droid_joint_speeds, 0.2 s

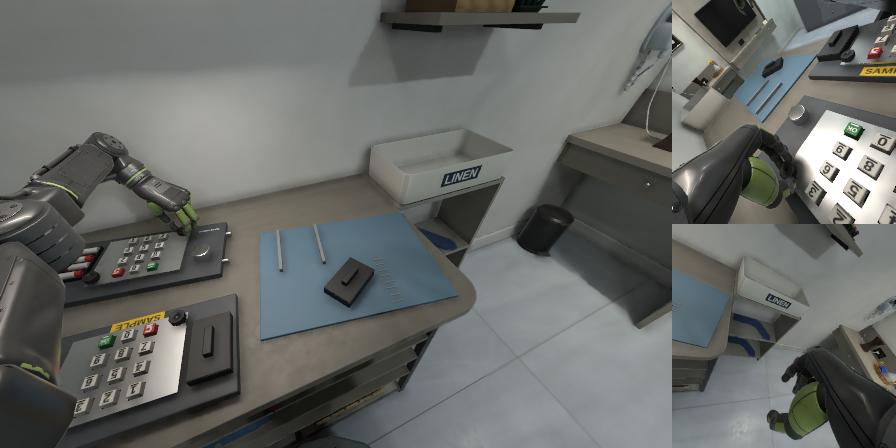R joints 138 91 -97 123 92 -94 32, 352 -383 235, -1 0 -100, 100 0 -1, 28, tips 15 17 124, 15 77 125, 6 43 74, -10 40 66, -21 39 60. L joints 88 51 -88 26 123 -104 -109, 499 494 46, 0 0 -100, -4 100 0, 19, tips 14 -30 124, 23 -64 125, 5 -63 125, -10 -43 56, -22 -42 51. Torso joints 293. Base. Head 10 41. Camera 105 16 470, 75 13 -65, 18 -98 0

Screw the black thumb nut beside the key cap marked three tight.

[0.00, 0.00, 0.00, 0.00, 0.00, 0.00, 0.00, 0.70, 0.000, 0.000, 0.000, 0.000, 0.000, 0.000, 0.000, 0.000, 0.000, 0.000, 0.000, 0.000, 0.000, 0.000, 0.000, 0.00, 0.01, 0.00, 0.01, 0.00, 0.00, 0.00, 0.96, -0.005, 0.028, 0.013, 0.004, -0.016, 0.003, 0.003, -0.016, 0.006, 0.000, 0.000, 0.000, 0.000, 0.000, 0.000, 0.000, 0.000, 0.000, 0.00, 0.00, 0.00]
